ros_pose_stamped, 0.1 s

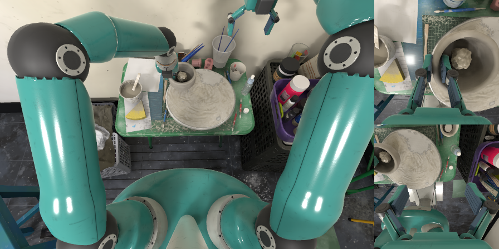R 577 -191 335, 0 0 -100, 0 -100 0, 96. L 576 55 144, 28 0 -96, 0 -100 0, 14. Camera 119 -1 736, 39 -1 -92, -2 -100 0
right_pose: {position: {x: 0.5769, y: -0.1906, z: 0.3350}, orientation: {x: 1.000, y: 0.000, z: -0.001, w: 0.000}}
right_gripper: {position: 0.0960}
left_pose: {position: {x: 0.5759, y: 0.0546, z: 0.1441}, orientation: {x: -0.990, y: 0.000, z: -0.141, w: 0.001}}
left_gripper: {position: 0.0145}

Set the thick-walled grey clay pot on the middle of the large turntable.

right_pose: {position: {x: 0.5769, y: -0.1906, z: 0.3351}, orientation: {x: 1.000, y: 0.000, z: 0.000, w: 0.000}}
left_pose: {position: {x: 0.5455, y: 0.0103, z: 0.1427}, orientation: {x: -0.990, y: 0.000, z: -0.139, w: -0.002}}
left_gripper: {position: 0.0002}
